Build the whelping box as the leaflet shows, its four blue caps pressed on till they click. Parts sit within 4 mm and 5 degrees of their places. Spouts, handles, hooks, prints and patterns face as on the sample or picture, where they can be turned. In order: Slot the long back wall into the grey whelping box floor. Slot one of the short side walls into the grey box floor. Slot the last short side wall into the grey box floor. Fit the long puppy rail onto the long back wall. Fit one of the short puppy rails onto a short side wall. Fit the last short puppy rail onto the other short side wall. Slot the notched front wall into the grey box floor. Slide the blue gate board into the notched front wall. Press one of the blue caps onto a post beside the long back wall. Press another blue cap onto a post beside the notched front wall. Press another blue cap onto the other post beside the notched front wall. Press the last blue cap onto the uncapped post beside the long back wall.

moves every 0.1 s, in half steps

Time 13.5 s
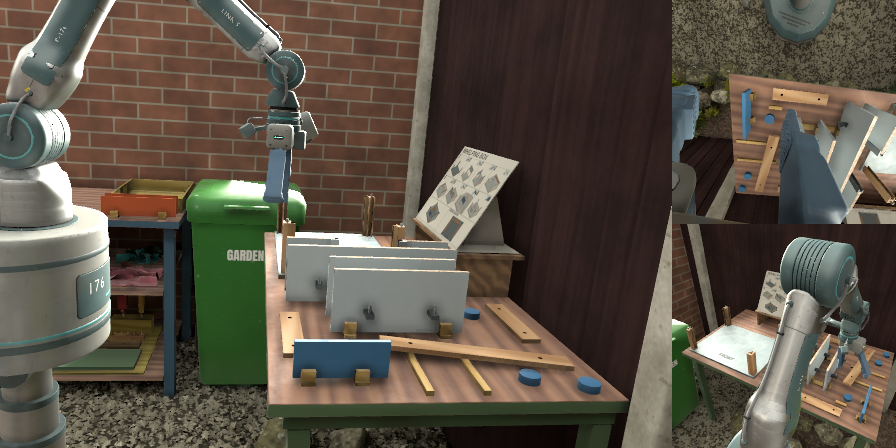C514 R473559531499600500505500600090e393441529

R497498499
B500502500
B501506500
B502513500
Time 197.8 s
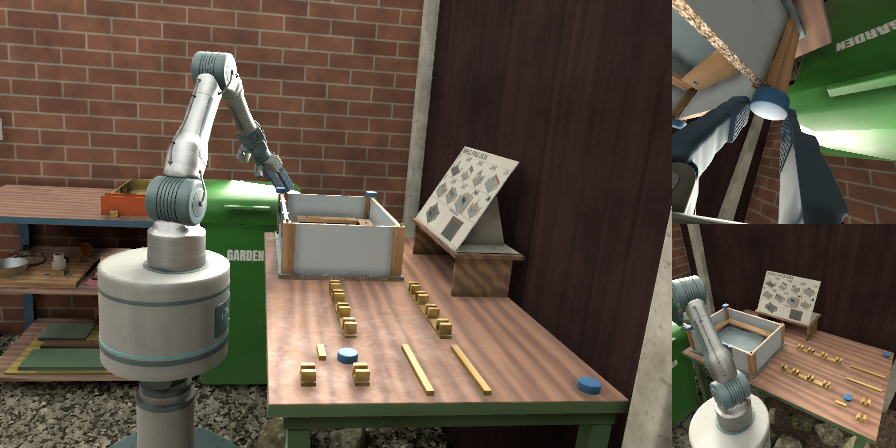C514 R452595778539577551421500561042e410493667

R499512498
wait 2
R499506498
R499502498
R499496498
R499492498
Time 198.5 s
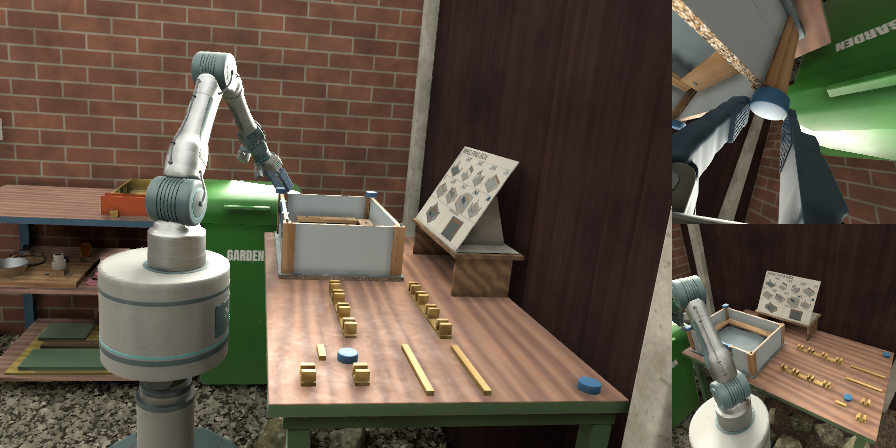C514 R452595778539577551421499561042e410493667

hold
hold
R497492499500500500510
R496494501500500500518
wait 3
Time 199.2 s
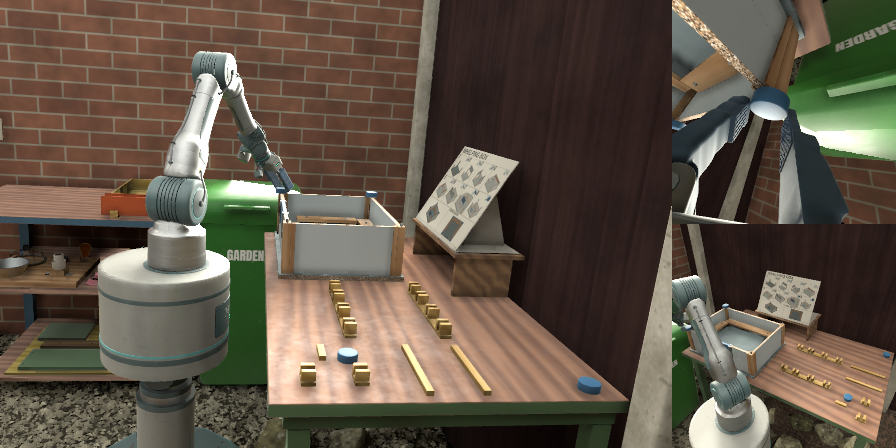C514 R452595778539577550421499561042e410492666

hold
hold
R497498499
hold
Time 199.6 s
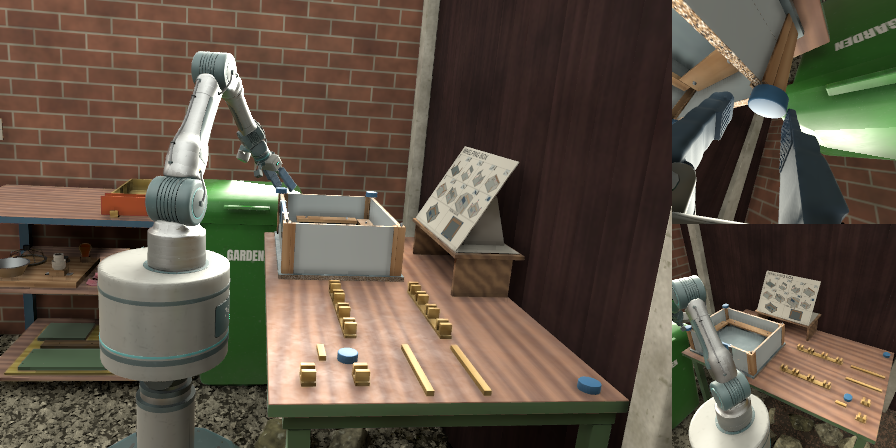C514 R452595778538577551421499561060e410492667

hold
hold
R495486496
R495474492
R495462482498502501500
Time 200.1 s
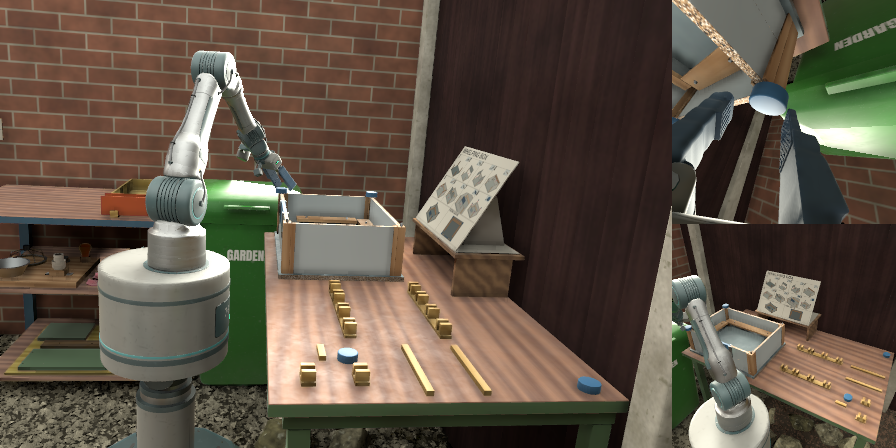C514 R451593778538577550421499561060e409492665

R500458467497504502500
R507462445493506504500
R512468423490506507500
R520482403488508510500
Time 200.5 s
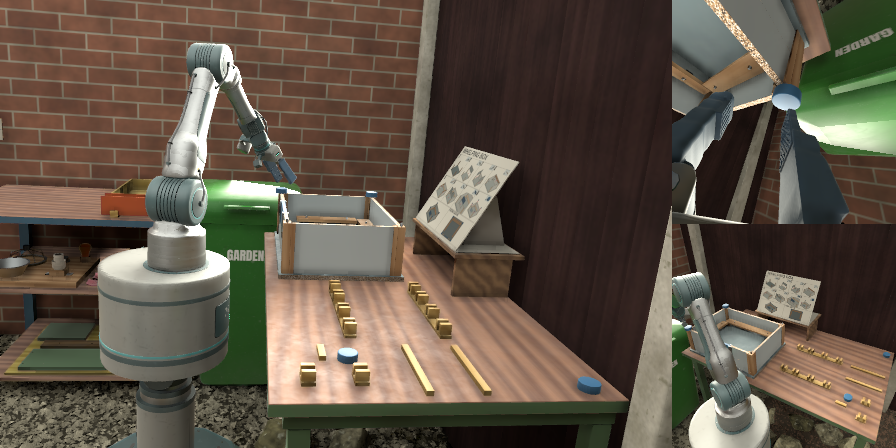C514 R453585768538580546423500564060e409487656

R524496391486510512500
R525504385484510513500
R524504384484510513503
R524504384484512513500
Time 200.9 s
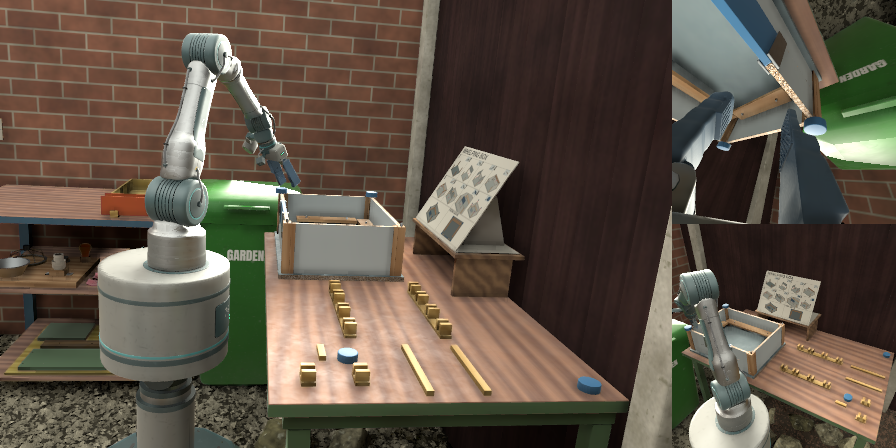C514 R457585748534587537427500568060e409481643

R525504385487512513500
R525504385487512513500
R525504385486510512500
R525504385488510510500
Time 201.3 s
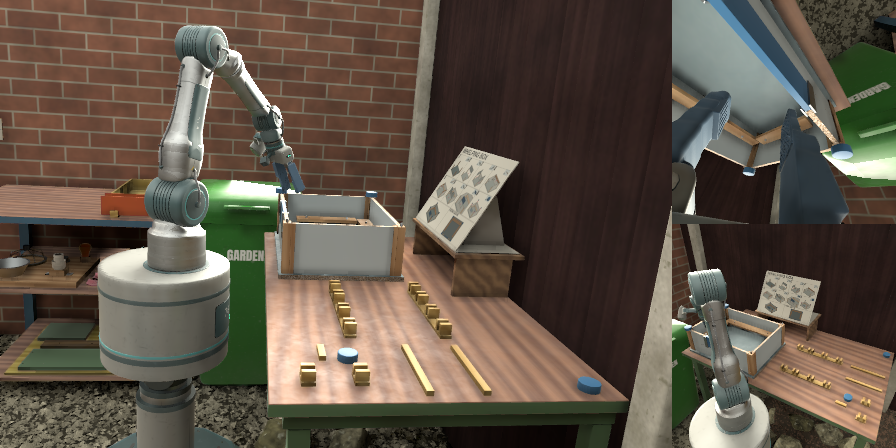C514 R463586725528592527433499574063e408478632

R525504385489512509500
R525502385489512509500
R525504385489510509503
R525504385491510508500
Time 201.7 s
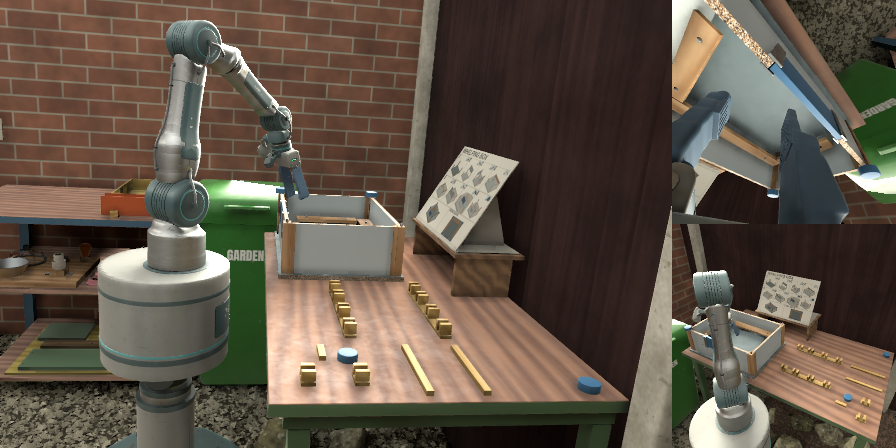C514 R469588699522596518439499579063e405477622

R527504384493512507504
R527504384494512506500
R528504386493512504500
R528504386495510503500
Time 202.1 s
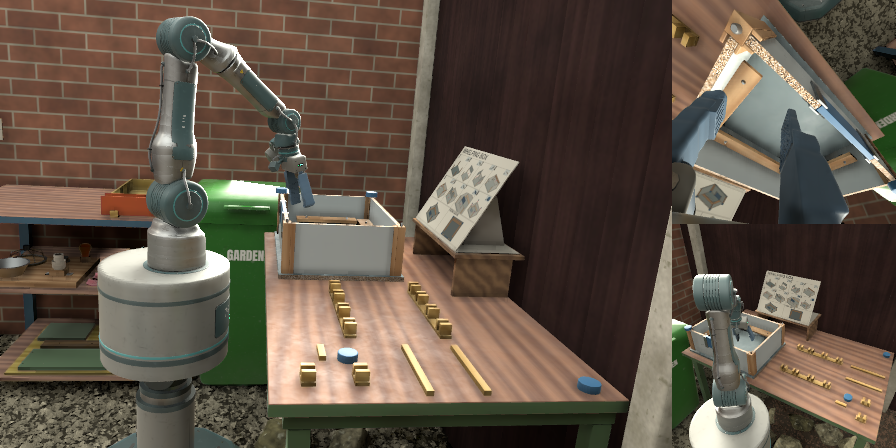C514 R474589676518597513445499584067e401476614

R528504386496510501500
R527504384496512501500
R528504386497512499500
R528510386497512499500
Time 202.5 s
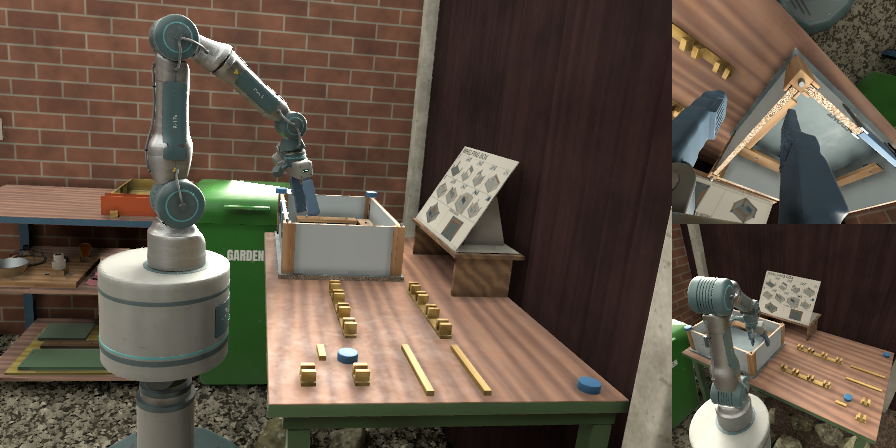C514 R480590653517598511451498587067e396476611

R529514388498510497500
R529520388498510494500
R528526389498512494500
R528530389498512494500
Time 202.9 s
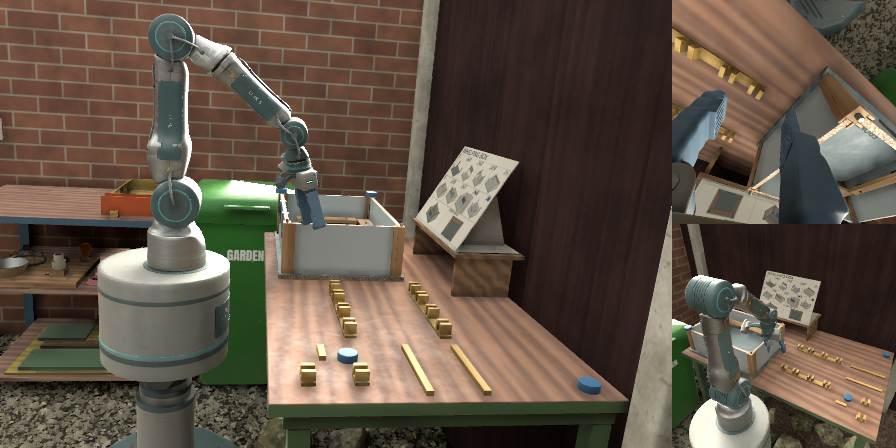C514 R486594630520597511458498591067e396476612

R530532392500510493500
R529532390501510490500
R529532390501512490500
R529532390500512488500
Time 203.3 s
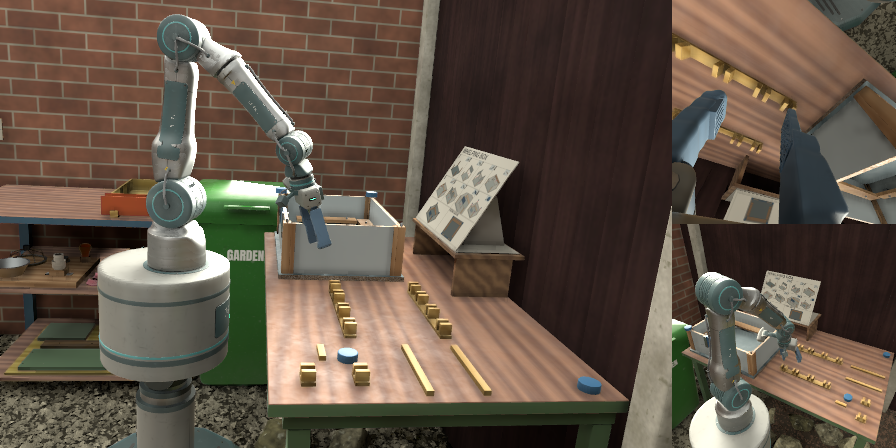C514 R491600611525596512463498593067e404476611

R529532390500510488500
R527532392501510487500
R528532393501510487500
R529532395500512486500
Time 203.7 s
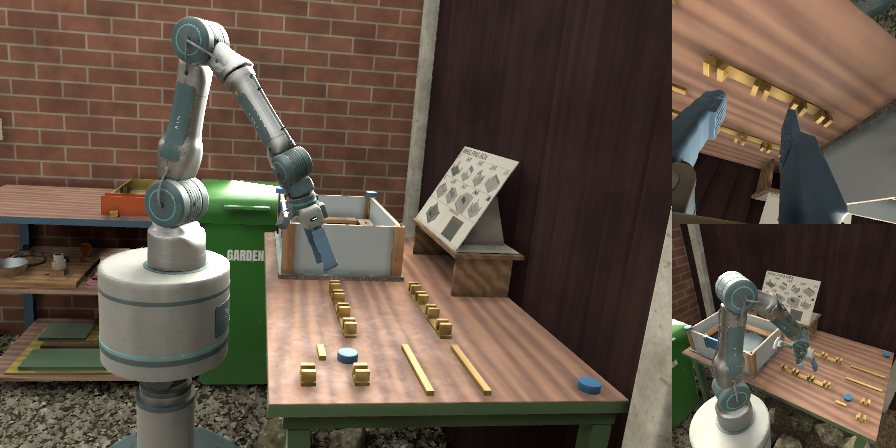C514 R497608587535593513470498595067e415478605

R529530395502512484500
R528530393502510484500
R528530393501510483500
R528532393501512483500
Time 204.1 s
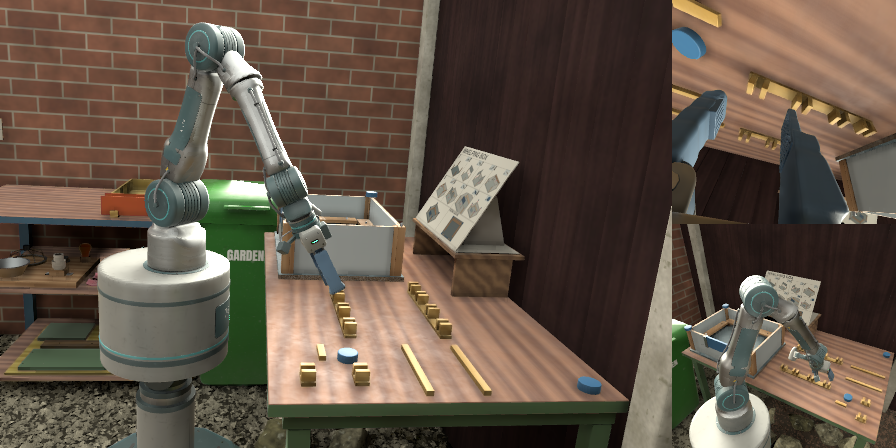C514 R503614566545588512477498597067e426482592

R530532392502512482500
R530532392502510482500
R529532398500510481500
R525532410499510484500
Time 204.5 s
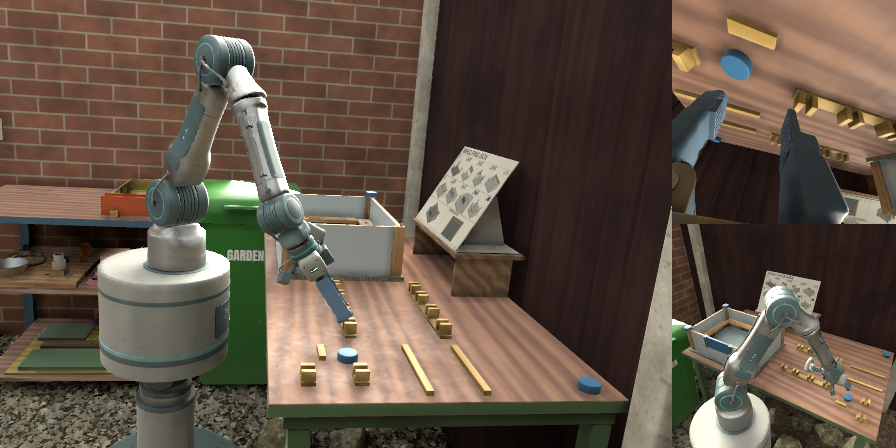C514 R509621544557582511484498599067e434490576

R520530428500508486500
R513524454501506490500
R507518474
R502508492499502498500
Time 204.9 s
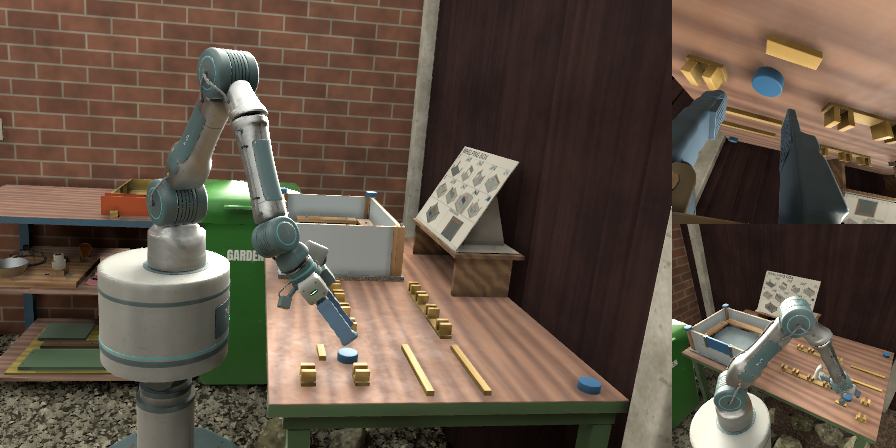C514 R512627533563577509488499599067e438496566

hold
hold
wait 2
R499498503
R499498506
